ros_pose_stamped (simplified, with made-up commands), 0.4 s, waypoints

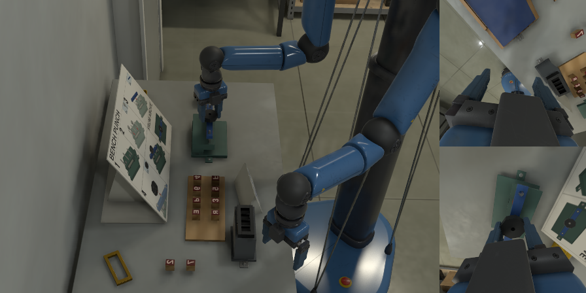R 337 -354 111, 0 0 -100, 96 -29 0, 46. L 594 214 199, 0 0 -100, 0 -100 0, 94. Base. Camera 1352 772 1430, -50 -52 -69, -75 66 4
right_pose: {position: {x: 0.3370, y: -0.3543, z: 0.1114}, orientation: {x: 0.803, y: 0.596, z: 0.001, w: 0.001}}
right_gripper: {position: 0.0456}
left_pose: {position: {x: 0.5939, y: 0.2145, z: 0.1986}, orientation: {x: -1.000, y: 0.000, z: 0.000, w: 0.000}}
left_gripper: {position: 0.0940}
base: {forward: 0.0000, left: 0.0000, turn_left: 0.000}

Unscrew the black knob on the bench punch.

right_pose: {position: {x: 0.3373, y: -0.3534, z: 0.1121}, orientation: {x: 0.480, y: 0.877, z: 0.000, w: -0.002}}
right_gripper: {position: 0.0358}
left_pose: {position: {x: 0.5944, y: 0.2148, z: 0.1984}, orientation: {x: -1.000, y: 0.000, z: 0.000, w: 0.000}}
base: {forward: 0.0003, left: 0.0000, turn_left: 0.001}
